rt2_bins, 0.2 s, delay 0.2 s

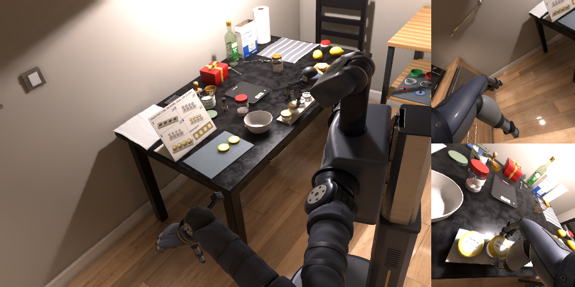R 375 -679 822, -1 0 -100, 78 -63 -1, 48, tips 15 15 124, 24 78 125, 6 78 125, -10 43 56, -22 42 51. L 430 399 1028, 0 0 -100, -99 17 0, 96, tips 15 12 123, 21 -106 124, 4 -106 125, -13 -107 122, -28 -104 102. Base. Camera -2 894 1875, 38 -69 -61, -92 -37 -15

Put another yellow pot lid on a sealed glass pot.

0 129 127 125 135 137 128 167 128 128 128 128 128 128 128 128 128 128 128 128 128 128 128 128 128 128 128 128 128 0 128 128 128 128 128 128 128 128 128 128 128 128 128 128 128 128 128 128
